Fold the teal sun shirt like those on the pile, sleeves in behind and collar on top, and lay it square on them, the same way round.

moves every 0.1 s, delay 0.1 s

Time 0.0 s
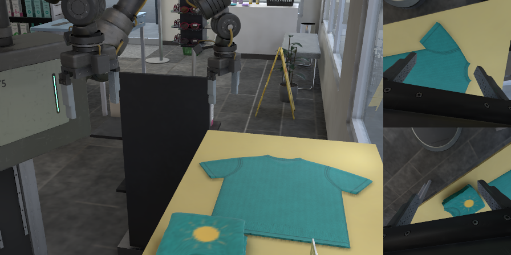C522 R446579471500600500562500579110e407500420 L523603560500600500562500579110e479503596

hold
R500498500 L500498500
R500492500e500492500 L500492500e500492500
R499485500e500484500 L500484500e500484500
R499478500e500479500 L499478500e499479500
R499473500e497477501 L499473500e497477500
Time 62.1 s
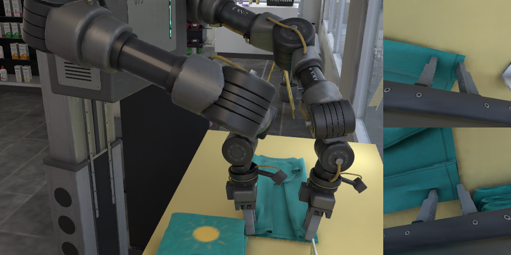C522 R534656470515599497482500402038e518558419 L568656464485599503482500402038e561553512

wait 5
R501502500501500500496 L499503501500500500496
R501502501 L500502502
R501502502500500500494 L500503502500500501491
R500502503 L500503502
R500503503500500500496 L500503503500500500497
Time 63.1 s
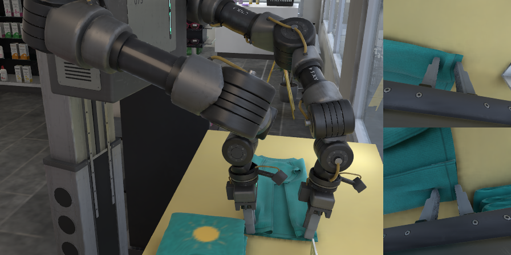C522 R535656471515599497482500402030e518558419 L567656465485599503482500402029e562553512

L500503503
R501502502500500500495 L501503503500500500495
L501503503
R501503502501500500496 L501503503501500500496
R500503502 L501503504
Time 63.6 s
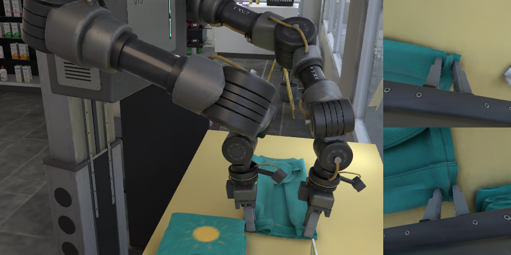C522 R535656472516599497482500402018e518558420 L568656466485599502482499402018e563552513

R500503502500501500496 L501503503500500500496
R500503503 L501503503
R501503503500500501492 L501503503500500501493
R501502503501500501492 L501503504500500501493
hold
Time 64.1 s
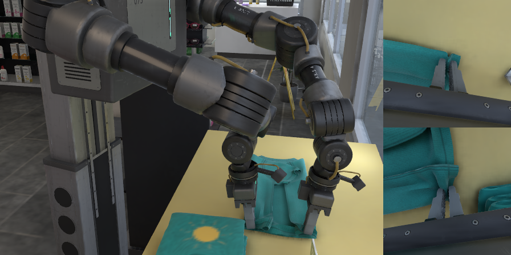C522 R535656473515599497482500402007e519558422 L568656467485599502482499402008e564552515

R500503501500500500500
hold
hold
hold
R500503500
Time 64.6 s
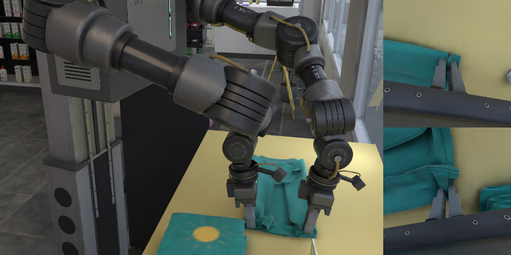C522 R535656473516599497481500402007e519558422 L568656467485599502482499402008e564552515

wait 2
R500497501 L500497502501500500500
R500491502 L500491503
R500487502 L501487502
R500485502 L501485502
R500485502 L500485502
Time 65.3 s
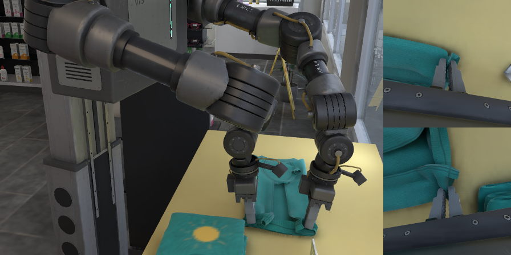C522 R535651474515599497481500402007e520555422 L568651468485599503482500402007e566548517

R500485502 L500485502
R500484501 L500484502
R500483502 L500483502
R501482503 L501482502501500500500
R501482503 L500482503
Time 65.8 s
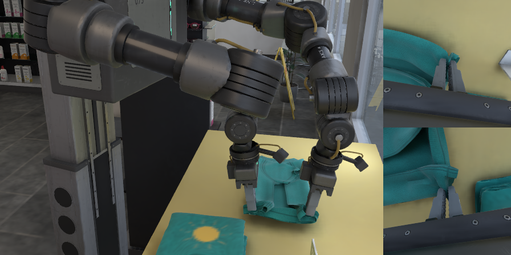C522 R535642475516599497481500402007e522549422 L568642469485599503482500402007e569542519

R500481504e506478504 L500481504
R501481504e508470507 L501481505
R501481506e507473507 L501480506
R501480507 L501480507
R501480507 L501480506499501500500
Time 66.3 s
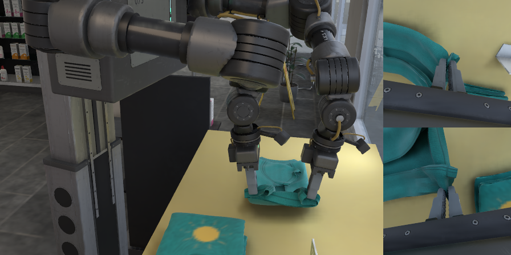C522 R536632478516599497481500402007e525537425 L569632472485599504482501402007e573534523

R501481507e504479508 L501480507499500501500
R502480509 L501481509499500501500
R502481510 L502482511498500501500
R502482512e503477513 L502482511
R502483512 L502482512498500500500
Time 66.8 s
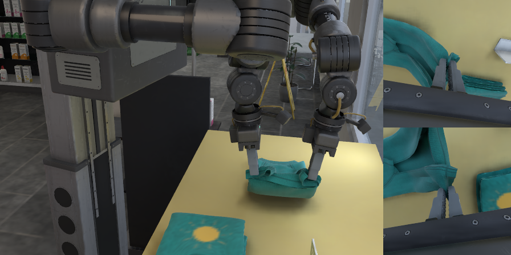C522 R537623482515599497481500402007e526529429 L570623476484599501482498402007e577529530

R502484514 L502484514498500500500
R502486515 L503485515498500501500
R503489516 L502489516498500501500e507489521
R503491516 L502491516
R503493517 L503494516499500500500
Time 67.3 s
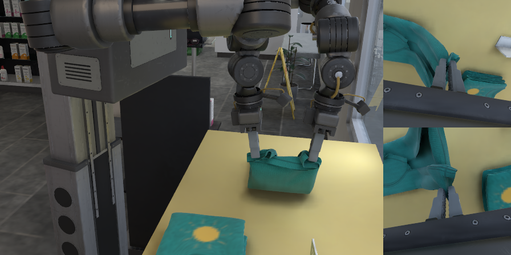C522 R538615490515599497481500402007e528520438 L571615484484599497482494402007e582522543

R502496517 L503497517499500501500
R503499515 L503498516498500501500
R503500515 L503500515
R502501515501500500500 L502501515499500500500
R501502514 L502502514499500500500
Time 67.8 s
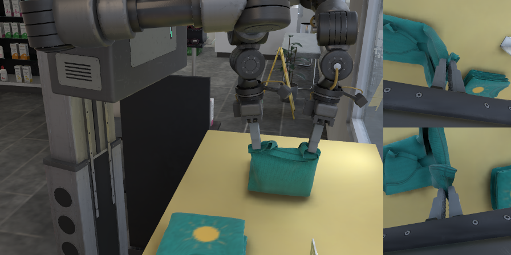C522 R540614499515599497481500402007e529520446 L573614493483598495482492402007e584522553

R502503513 L501503512
R502503511 L502503511499500500500
R501501507 L501502507
hold
hold
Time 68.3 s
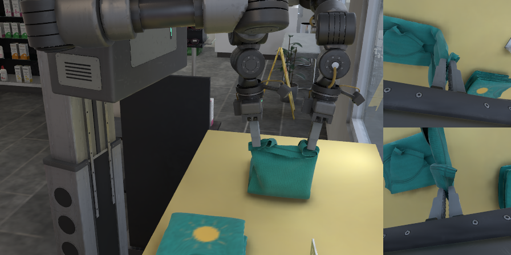C522 R541615503515599498481501402007e529521450 L574615497483598493482490402007e585522558

hold
R500500499
hold
R500500500
R500500499 L500499499 B500500502
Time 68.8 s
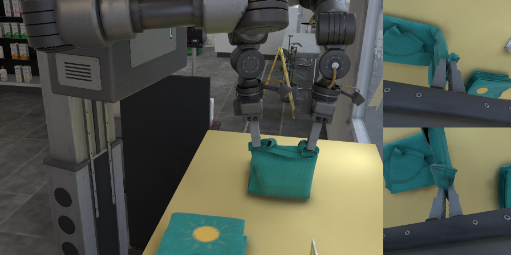C522 R541615503515599498481501402007e529521450 L573615497483598493482490402007e585523558

R499500498 L500499497 B500500504
R499500498 L499500497500501500500 B500500506
R499500498500501500500 L499500497 B500500508
R499500497 L499500496500501500500 B500500511
R499500495500501500500 L499500494500501500500 B500500512
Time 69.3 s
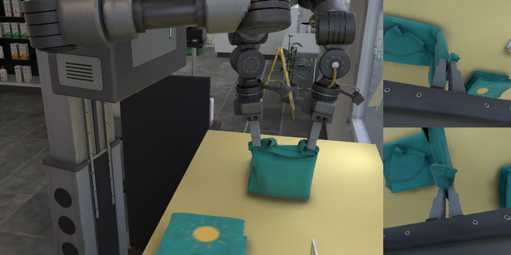C522 R541615504515599498483501401007e531521451 L574615499483598493483490402007e584522560

R499500494500502500500 L498500491500502500500 B500500514
R499500492500503500500 L498500489500503500500 B500500515
R498499490500503500500 L498500487500503500500 B500500517
R498499490500503500500 L497500487500503500500 B500500518
R498500490500503500500 L497499485500503500500 B500500520
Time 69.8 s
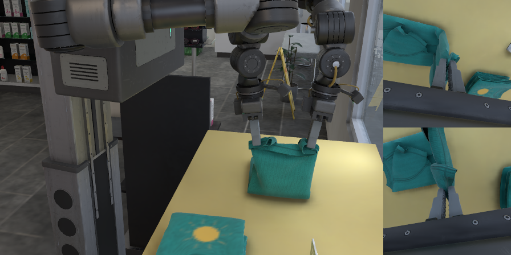C522 R541615506515599499484501401007e535521452 L574615500483598493484490402007e581523562

R498500488499504500500 L497499484499503500500 B500500521
R498500487499504500500 L497500483499504500500 B500500522
R498500486500504500500 L497500482500504500500 B500500522
R497500485500504500500 L497500480500504500500 B500500523
R497500484500504500500 L496500479500505500500 B500500524
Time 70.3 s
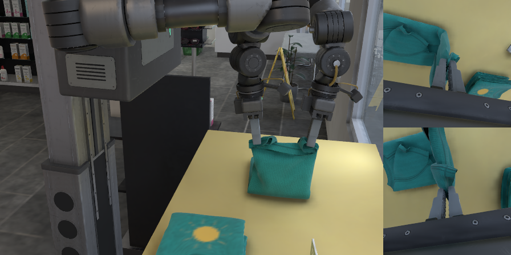C522 R541615507515599498486500401007e541521454 L574615502483598492486490402007e576523563

R497500485500505500500 L496500480500505500500 B500500523
R497500485500505500500 L496499480500505500500 B500500523
R497500485500505500500 L496499479500505500500 B500500524
R497500485500505500500 L497500479500505499500 B500500524
R497500485500504501500 L497500479500504499500 B500500523
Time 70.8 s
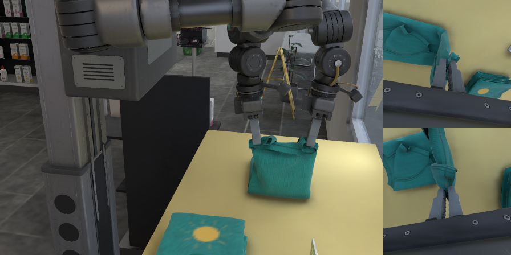C522 R541615507516599499486501401007e547521456 L574615502483598493485490402007e570523562

R498500484500505501500 L496500479500504500500e494497476 B500500522
R498500484500505500500 L496500479500505500500 B500500522
R497500485499505500500 L497500480500505500500 B500500521
R497500486499504500500e500496493 L497500481500504500500 B500500520
R498499486500504500500 L497500482499504500500 B500500518
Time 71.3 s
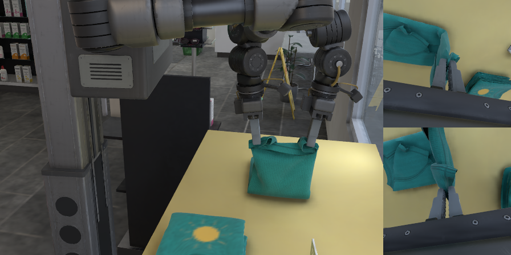C522 R541615507515599498485500401007e551521458 L574615502483598493485490402007e565522560

R498499487500504500500 L497500482499504500500 B500500517
R497500487500504500500 L497500482500504500500 B500500515
R498500488500503500500 L497499484500503500500 B500500514
R498500489500503500500 L497499486500503499500 B500500512
R498500491500503500500 L498500488500503499500 B500500510
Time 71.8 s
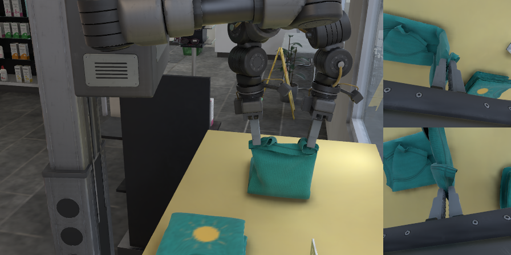C522 R541615505515599498484501401007e556520460 L574615500483598493484490402007e559523557

R498500492500503500500 L498500489500503500500 B500500508
R499500493 L498500490 B500500506
R499500495500501500500 L499500492500501500500 B500500504
R499500496500501500500 L499500494500502500500
R499500497 L499500496
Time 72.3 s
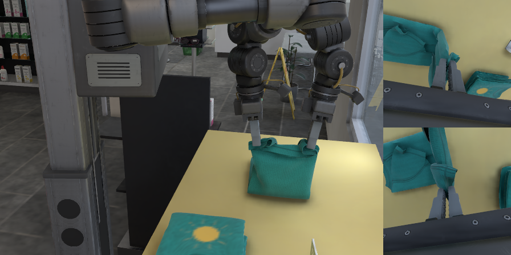C522 R541615504515599498483501401007e557520459 L574615498483598493483490402007e556523553

R499499497500501500500 L499499497
L499500497
hold
hold
hold
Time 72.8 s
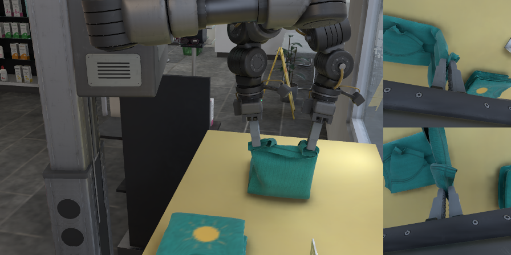C522 R541615503515599498482501402007e557520458 L573615497483598493482490402007e556523552

hold
B500500503
B500500516
B500500534
R500500502 L500500503 B500500548
B500500551
B500500544
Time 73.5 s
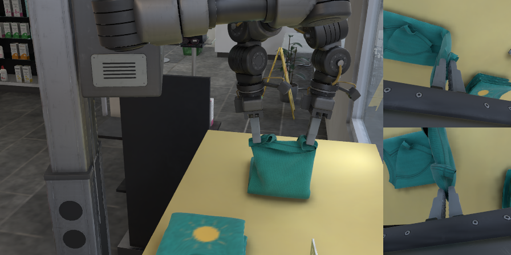C522 R542615513515599500493501400007e564520473 L575615511484598491493490401007e551523566

B500500526
hold
L500500495
hold
R500500500
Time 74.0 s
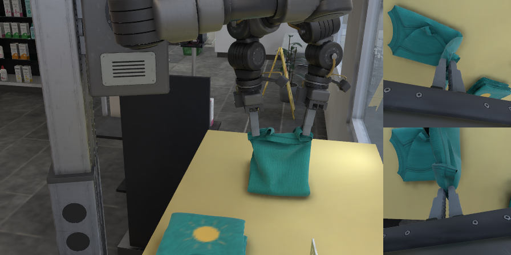C522 R542615519515599501500501400007e567520479 L576615519484598490499490401007e549524570

hold
hold
hold
hold
hold
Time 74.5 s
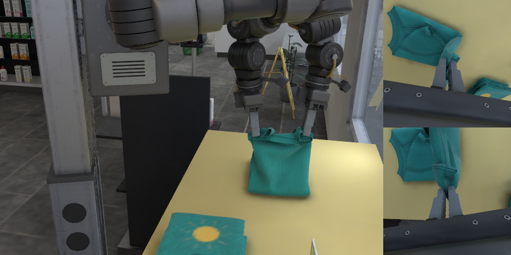C522 R542615520515599500499501400007e567520478 L576615520484598490499490401007e549523570

hold
hold
hold
hold
R501501504500501500500e498497506 L501501503500501500500
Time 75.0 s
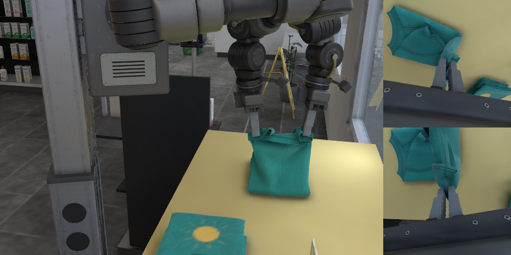C522 R542615520515599501499501400007e567520478 L576615519484598490499490401007e549523570

R502502509500503500500e496495512 L502502506499503500500
R503503513499504500500e497494513 L503503509499504500500
R503504514499503500500e495496516 L503504511499503500500
R503505515499503500500e497499513 L503505511499503500500
R503505514500503500500e496503513 L503506510498503500500
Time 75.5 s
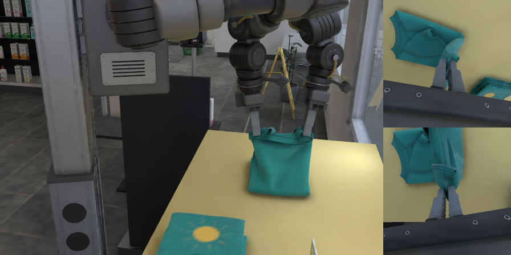C522 R544617525515599499495500400007e565518485 L577617523484598490494489401007e549524574

R504506514500504500500 L503506510498503500500
R504507515500504500500 L503507511499504500500
R503508517499503500500 L503508512499504500500
R503509517499503499500 L503509512498503500500
R504510516499503499500 L503510512498503500500
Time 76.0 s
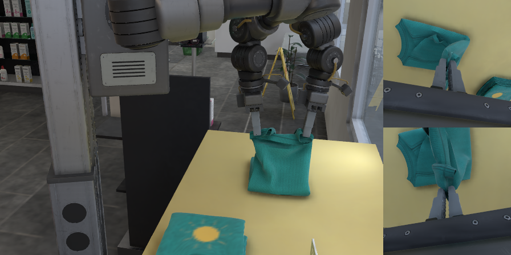C522 R546621533515599497488498401007e563522493 L579621529483598488488486402007e550526578

R504511515500503500500 L503511513498503500500
R503512515500504500500 L504511512498503500500
R504512515500504500500 L504512511499503500500
R503513514499502500500 L503513511499502500500
R502514512 L502514511498501500500
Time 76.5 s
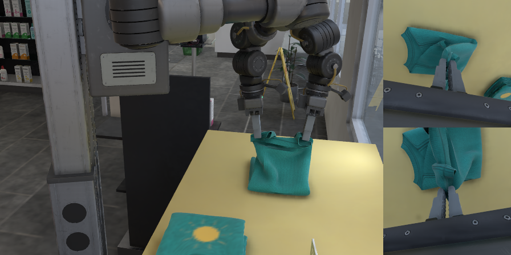C522 R548626541515599495482498402007e561527498 L581626535482597486483483403007e550529581

R501514511 L502514511
R502515511 L501515511498500500500
R502515510e496516506 L501515509
R501515508499500500500 L502514508499500501500
R501514507 L501514507499500501500
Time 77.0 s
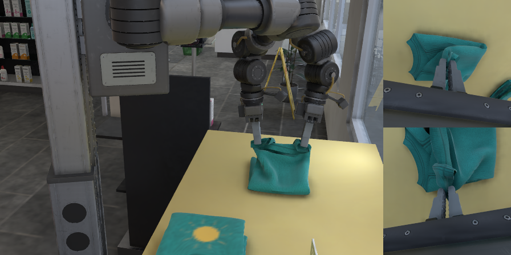C522 R549635547515599494482496402007e557535504 L582635541481597483482480404007e550536585

R501514506 L501515507498500500500
R501513506 L501514506
R500513505 L501513505499500500500
R501512504 L501512504499500500500
R500512503500500500500 L500512503
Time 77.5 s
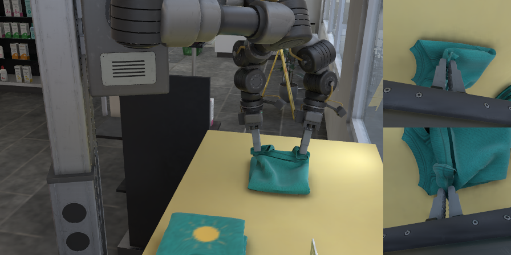C522 R549642550515599493482495402007e555541507 L582642544480596481482477404007e550542587

R500511503 L500511502499500500500
R500509502499500500500e497512501 L500509502
R500505501 L500506501
R500502500
hold
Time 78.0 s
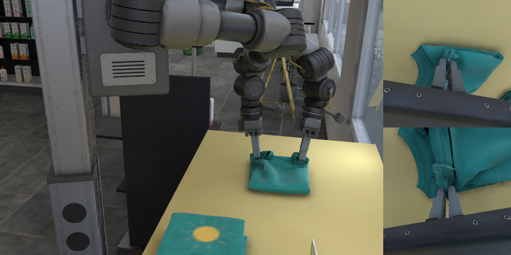C522 R550647551514599492482495402007e554545508 L582647545480596480482476405007e549545586

hold
R500500499500500500510 L500500500500500500511
R500500499501500500521 L500500499501500500522
R500501498 L499500498502500499500
R500501498501500500531 L500500498503500499526
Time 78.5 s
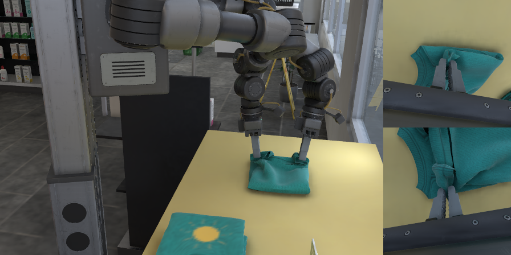C522 R550647551514599493482495402015e554545507 L582647545480596480482477404021e549545585

R499500498 L500500498503500500500
R499500498500500500513 L499500498503500500510
L499500498
R500501498501500500500 L500501499502500499500
R500502499 L500503500504500499500
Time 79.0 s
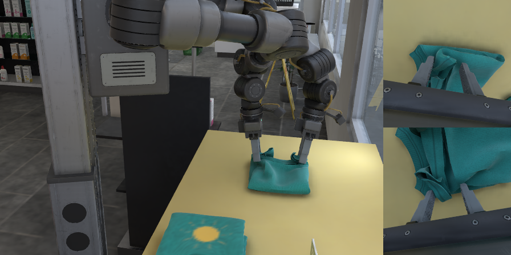C522 R549647550515599493482496402050e555546506 L582647544481597485482481403050e549545582

R500504501501500499500 L500504501506500499500e498506487
R500505501501500499500 L500504501507500499500e497508485
R500504502502500500497 L500504502507500499500e496507485
R501502505502500500509 L501503506506500499500e497505490
R502501509502500500508e499505500 L501501509504500499500e500502498
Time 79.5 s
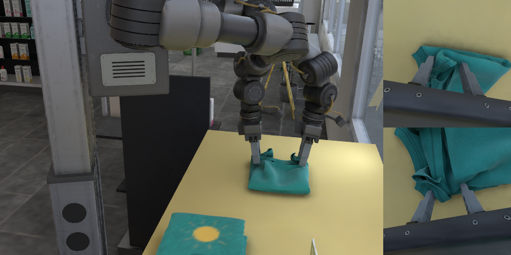C522 R549649550515599495482498402049e555547505 L582649544483598494482491402050e548548576

R502500511502500499500e498506501 L502500511504500499500
R502500511503500499500e498503503 L502500511504500499497
R501500511e498501502 L502500510503500499500
R502500511502500500497 L502500510503500500500
R501500511503500500496 L502500511504500500500
